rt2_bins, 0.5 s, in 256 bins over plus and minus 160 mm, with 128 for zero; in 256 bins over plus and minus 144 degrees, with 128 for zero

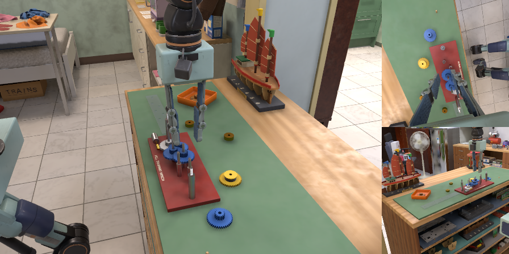R 505 -148 126, 0 -1 -100, -100 -1 0, 34. Base. Camera 378 -682 465, 21 83 -51, 97 -26 -2

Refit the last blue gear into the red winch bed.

0 142 47 130 128 128 128 191 128 128 128
